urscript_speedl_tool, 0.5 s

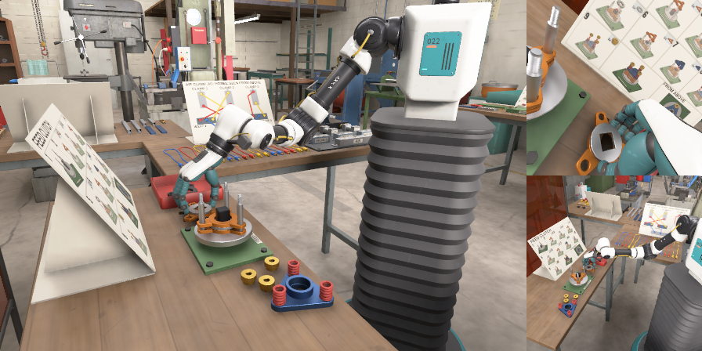R -156 347 779, 0 100 0, -89 0 -46, 49, tips 15 15 124, 21 81 125, 4 77 125, -12 74 122, -28 76 109. Base. Camera 373, 0 33 95, 100 -1 0

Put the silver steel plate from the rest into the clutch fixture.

speedl(in_tool([0.010, -0.001, -0.047, 0.00, 0.00, 0.04]), a=5)
rq_move(164)
set_thumb([0.000, 0.000, 0.000])
set_index([0.000, 0.000, 0.000])
set_middle([0.000, 0.000, 0.000])
set_ring([0.000, 0.000, 0.000])
set_little([0.000, 0.000, 0.000])
set_base([0.000, 0.000, 0.000])
